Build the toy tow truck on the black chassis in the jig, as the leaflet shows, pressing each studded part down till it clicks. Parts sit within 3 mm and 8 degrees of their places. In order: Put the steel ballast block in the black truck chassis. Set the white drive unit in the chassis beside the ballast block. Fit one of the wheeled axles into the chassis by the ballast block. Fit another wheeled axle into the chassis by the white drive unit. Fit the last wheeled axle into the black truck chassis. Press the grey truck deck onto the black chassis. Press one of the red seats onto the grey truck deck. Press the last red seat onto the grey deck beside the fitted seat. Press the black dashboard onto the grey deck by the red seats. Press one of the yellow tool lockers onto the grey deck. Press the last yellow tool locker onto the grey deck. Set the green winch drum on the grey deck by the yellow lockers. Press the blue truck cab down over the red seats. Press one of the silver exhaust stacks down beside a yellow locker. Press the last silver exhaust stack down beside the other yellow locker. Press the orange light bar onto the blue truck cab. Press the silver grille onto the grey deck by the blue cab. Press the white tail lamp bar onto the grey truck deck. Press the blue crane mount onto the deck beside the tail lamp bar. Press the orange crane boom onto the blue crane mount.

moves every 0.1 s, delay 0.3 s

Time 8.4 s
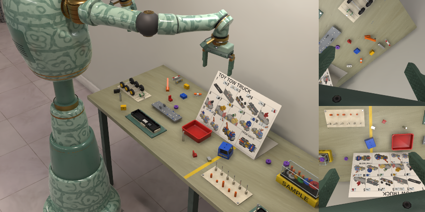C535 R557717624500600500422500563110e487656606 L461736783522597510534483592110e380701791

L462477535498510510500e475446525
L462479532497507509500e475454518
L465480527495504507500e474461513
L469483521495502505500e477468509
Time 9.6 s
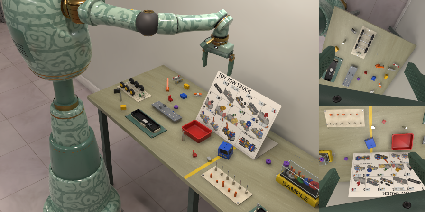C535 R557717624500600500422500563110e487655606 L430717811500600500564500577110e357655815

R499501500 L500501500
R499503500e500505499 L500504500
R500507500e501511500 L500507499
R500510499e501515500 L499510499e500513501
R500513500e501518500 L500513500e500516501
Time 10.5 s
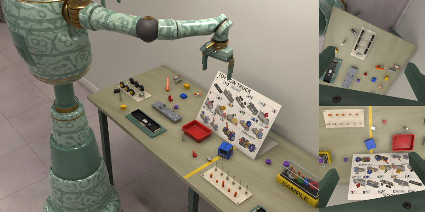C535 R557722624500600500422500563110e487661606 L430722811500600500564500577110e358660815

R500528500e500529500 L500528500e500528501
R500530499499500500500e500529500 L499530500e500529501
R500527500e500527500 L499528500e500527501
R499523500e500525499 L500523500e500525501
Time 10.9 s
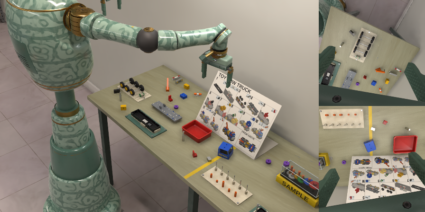C535 R557733624500600500422500563110e487672605 L430733811500600500564500577110e357671815

R499523500e500525499 L500523500e500524501
R500523500e500525499 L499523500e500524501
R500523499e500525499 L499524500e500525501
R500521500e500523499 L500521500e500523501
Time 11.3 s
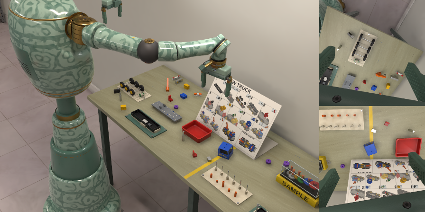C535 R557744624500600500422500563110e487684605 L430744811500600500564500577110e358682816

R499520500e500521499 L500520500e500521502
R499521500e500522499 L500521500e500522502
R500521500e500523499 L499522499e500523502
R500522500e501524499 L500522499e500524502
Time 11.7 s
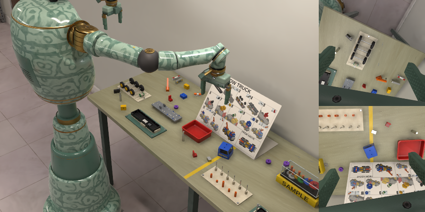C535 R557754624500600500422500563110e487694605 L430754811500600500564500577110e358692816

R500523500e500525499 L500523500e500525502
R499520500e500522499 L500521500e500522502
R499517500e500519499 L499517500e500518502
R499518499e501518499 L499517500e500518502
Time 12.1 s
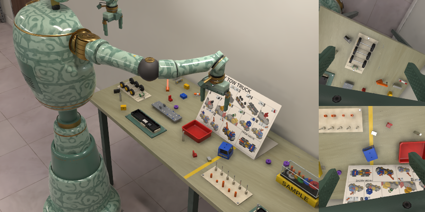C535 R557763624500600500422500563110e487704605 L430763811500600500564500577110e358702817

R500518499e501519499 L499518500e500519502
R500518500e501519499 L500519500e501520503
R500520500e501521499 L500521500e501522503
R500523500e501524499 L500523500e501524503
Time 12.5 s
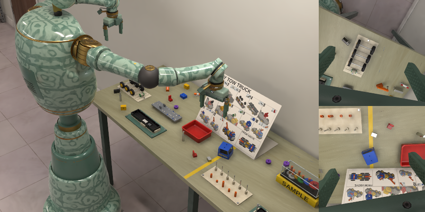C535 R557772624500600500422500563110e487713604 L430771811500600500564500577110e358710818

R500523500e501524499 L500523500e501524503
R499521500e501522499 L500521500e501523503
R499519500e500520499 L499519500e501520503
R499518499e501518499 L499518500e501519503
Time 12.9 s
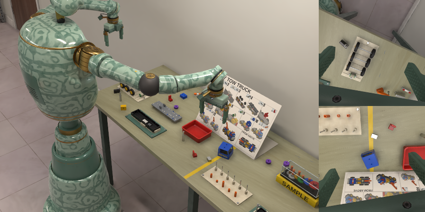C535 R557781624500600500422500563110e487722604 L430780811500600500564500577110e358720819

R500518500e501518499 L499517499e501519503
R500518500e501519499 L500519499e501520504
R500521500e501521499 L500521500e501522504
R499522500e501522499 L500522500e501523504
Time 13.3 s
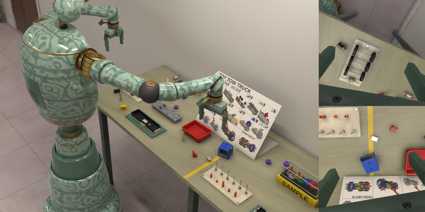C535 R557789624500600500422500563110e487730603 L430789811500600500564500577110e358728820

R499519500e501520499 L500519500e501521504
R499520499e501519499 L499520500e501521504
R500519500e501519499 L499520500e501521504
R500518500e501519499 L500519500e501521504
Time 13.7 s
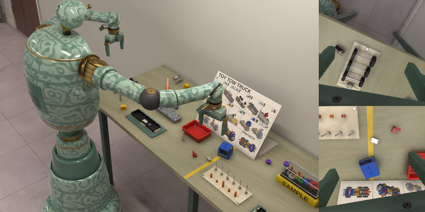C535 R557798625500600500422500563110e488739603 L430797811500600500564500577110e358738822

R500519500e501519499 L500519500e501521504
R499519500e500518499 L499518499e501520504
R499516500e500516499 L499516499e501518504
R499512499e500514498 L499512500e501516504
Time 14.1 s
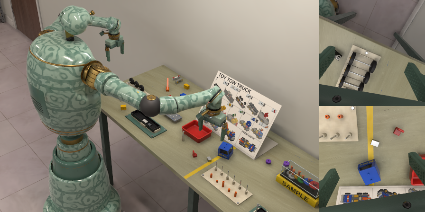C535 R557806624500600500422500563110e488747602 L430806811500600500564500577110e358746824

R500509500e500512499 L500509500e501514504
R500506500e500508499 L500506500e500509503
Re500503499
R499500499
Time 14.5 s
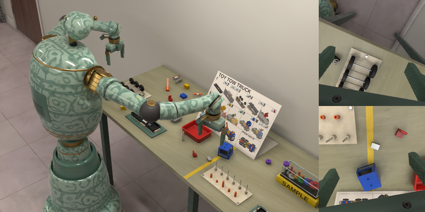C535 R557812624500600500422500563110e488754601 L430812811500600500564500577110e359754825

L499500499
hold
hold
R500502500500494500460
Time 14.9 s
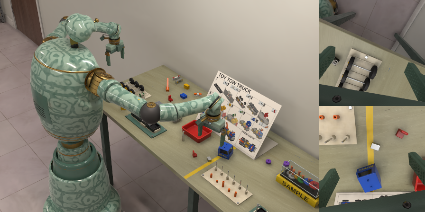C535 R557813624500600500422500563110e488756601 L430813811500600500564500577110e359756826

R500506500500486500460
R500515500500474500460
R500524500500464500460
R499531499500458500464
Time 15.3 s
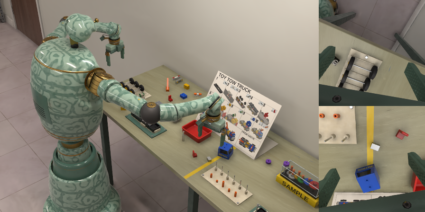C535 R557814624500600500419500558092e488756601 L430813811500600500564500577110e359756826

R499533499500457499500
R500530499500460499500
R500524500500467500500
R500517500500479500500
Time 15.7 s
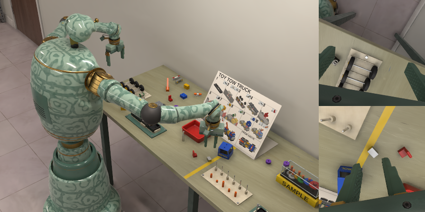C535 R557824624500600500400500510032e489757602 L430813811500600500564500577110e359756826

R500512500500490500500
hold
hold
hold
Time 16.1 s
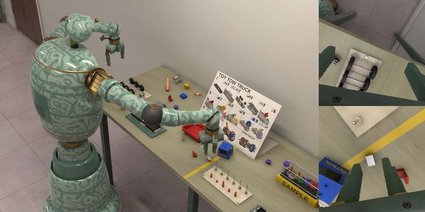C535 R557834624500600500405500470032e490760603 L430813811500600500564500577110e359756826

R501510507
R502521513
R502525511
R500521504500500499492
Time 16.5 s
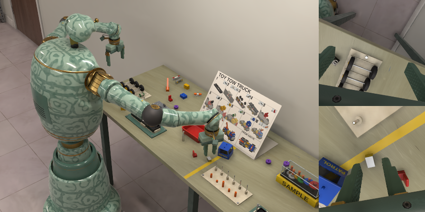C535 R557835624500600500405500469032e490761604 L430813811500600500564500577110e359756826

R499515500
R500510499
R500506500
R500503500
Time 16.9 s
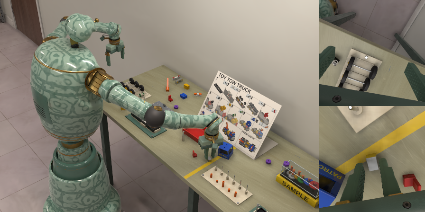C535 R558845628500600500405500469024e492765607 L430813811500600500564500577110e359756826

R499501500
hold
hold
R500500500500500500476
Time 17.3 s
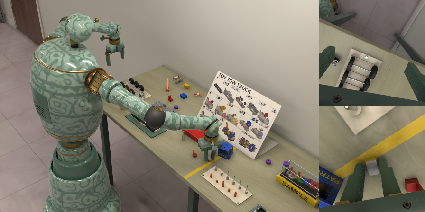C535 R558847628501600500405501469024e492766608 L430813811500600500564500577110e359756826

hold
hold
hold
hold
hold
